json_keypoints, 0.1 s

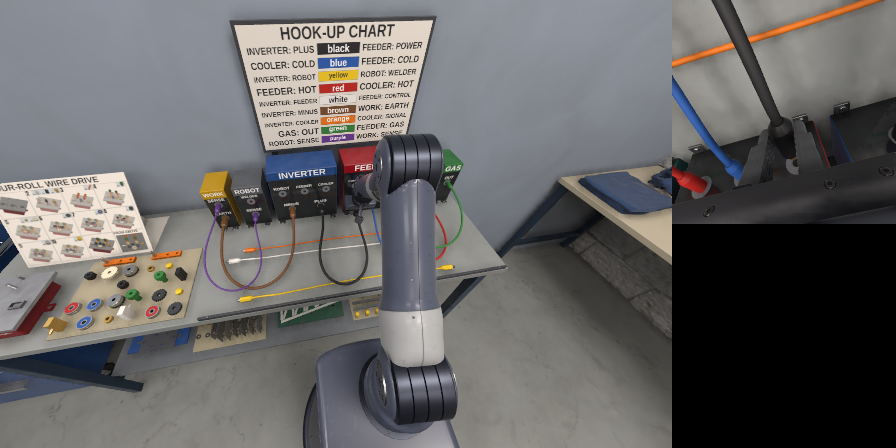R 655 -28 71, 42 1 -91, -3 100 0, 23. Base. Head -8 48. Camera 20 142 718, 66 -9 -74, -14 -99 0
{"arm": {"points": [604.3, -29.9, 179.5, 655.4, -49.6, 70.6, 654.2, -6.9, 70.7]}, "base": [0.0, 0.0, 0.000], "head": [-0.140, 0.837]}

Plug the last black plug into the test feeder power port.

{"arm": {"points": [606.4, -29.5, 179.8, 657.0, -38.0, 70.8, 656.5, -18.0, 70.9]}}
